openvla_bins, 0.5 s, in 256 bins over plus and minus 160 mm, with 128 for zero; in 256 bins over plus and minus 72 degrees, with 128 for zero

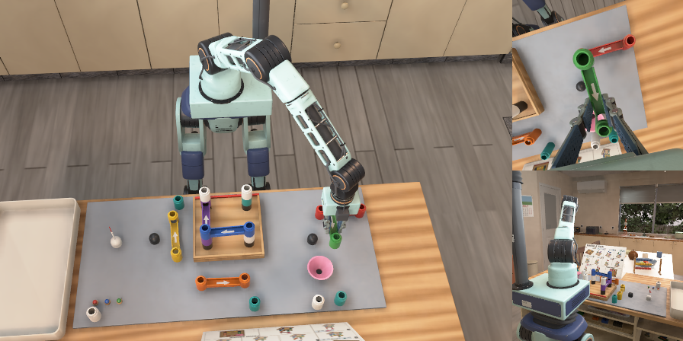R 230 168 1572, 0 56 83, 100 -5 4, 23. Base. Camera 1541, 1 -55 -83

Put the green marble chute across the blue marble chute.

44 87 107 128 128 128 0 128 128 128
